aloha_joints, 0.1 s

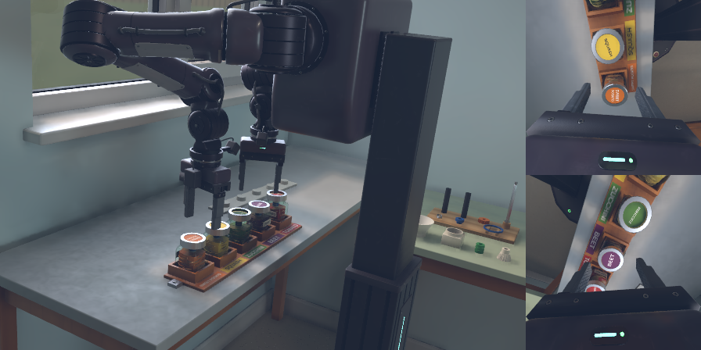R joints 89 39 -118 134 -69 -20 -119, 270 -134 961, 0 0 -100, 86 52 0, 76. L joints 88 33 -118 131 -68 -20 -97, 269 112 950, 0 0 -100, -98 22 0, 76. Torso joints 853. Base. Camera -394 1101 1421, 45 -84 -29, -87 -49 9
[1.535, 0.572, -2.057, 2.291, -1.194, -0.348, -1.702, 0.69, 1.561, 0.682, -2.053, 2.346, -1.210, -0.346, -2.082, 0.69, 0.853, 0.000, 0.000, 0.000]

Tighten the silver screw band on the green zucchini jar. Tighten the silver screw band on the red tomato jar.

[1.481, 0.516, -1.982, 2.261, -1.254, -0.346, -1.167, 0.69, 1.596, 0.931, -2.107, 2.401, -1.190, -0.365, -2.220, 0.69, 0.853, 0.000, 0.000, 0.000]
